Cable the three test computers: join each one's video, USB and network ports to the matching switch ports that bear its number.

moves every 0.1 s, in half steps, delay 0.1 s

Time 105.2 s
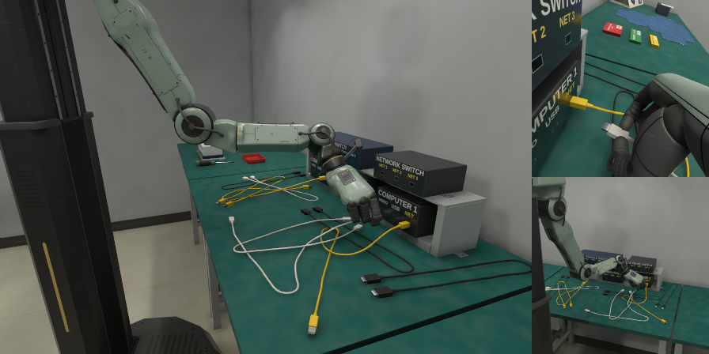C517 R572590435534594507520500402001t522543628i524573630m508555575r487552567e457524456

R532514512
R518506504
hold
Rt502512494i503488494
R498500499500498500500t501508496i501492496m500500499r500501499
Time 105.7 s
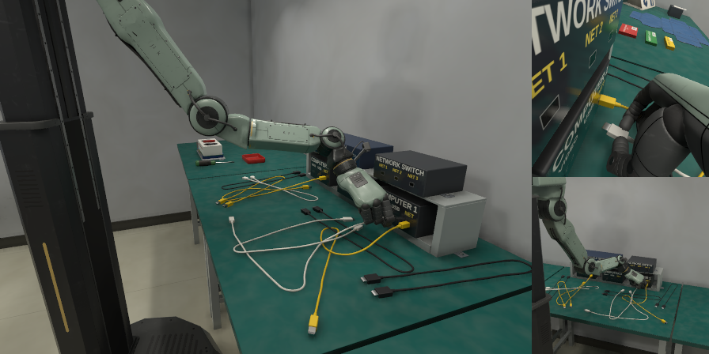C517 R579592439534594509524500403001t522543628i524572630m508555575r487552567e465520458

Rt501506497i501494497
hold
Rr500499500
R502500501
R510498508
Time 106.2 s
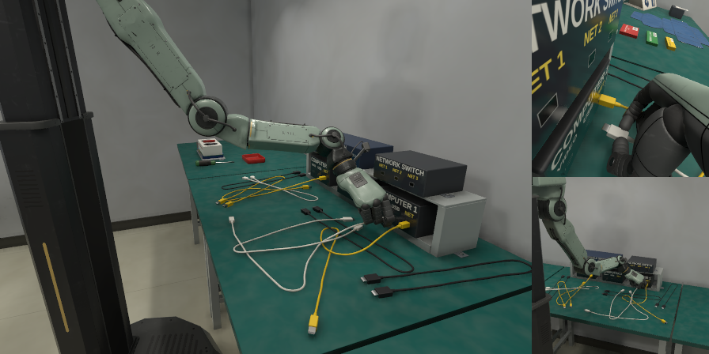C517 R579592439534594509525500403002t522543628i524573630m508554575r487552566e464520457

R517496513500498500500
R517498511
R512498507
R509498505
R509498505
